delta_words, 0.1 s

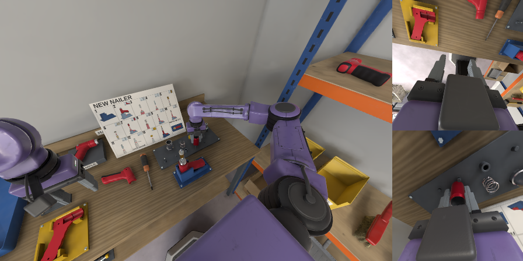R -1 575 483, 0 100 0, -98 0 -21, 33. L -315 369 127, -2 100 1, 85 1 52, 56. Base. Head -34 46. Camera 621, 0 72 69, 100 0 0

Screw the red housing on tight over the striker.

R up 7 ccw 1 close 33 L right 0 B500500500 E500500
